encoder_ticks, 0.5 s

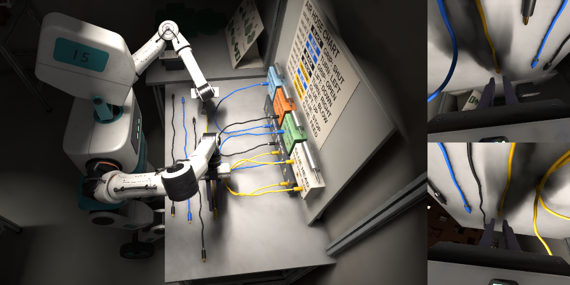R joints 120 18 -129 105 -79 101 -16, 418 -265 53, 0 -71 -71, 100 0 0, 22. L joints 120 34 -130 111 -92 103 -24, 423 353 53, 1 71 -71, -100 1 0, 22. Torso joints 247. Base. Camera 374 -655 1037, 6 58 -82, 100 -10 0
3411,2247,584,3248,1144,3193,1866,22,3408,2439,572,3314,999,3224,1774,22,247,0,0,2048

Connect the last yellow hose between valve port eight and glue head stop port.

3364,2234,567,3241,1116,3166,1894,22,3360,2430,557,3305,966,3194,1800,22,247,0,0,2048
